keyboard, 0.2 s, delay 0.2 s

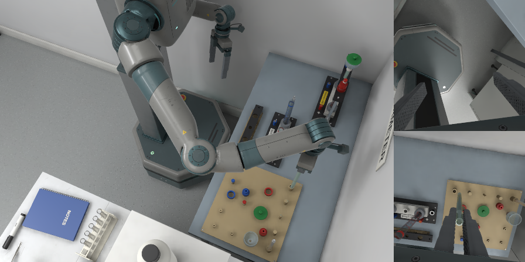R 281 1246 475, 0 100 0, -41 0 -91, 13. L 6 1472 1060, -13 92 -36, 38 -29 -88, 128. Base. Camera 2309, -5 89 45, 100 6 0

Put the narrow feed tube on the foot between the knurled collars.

R> d1 r1 w45 x12
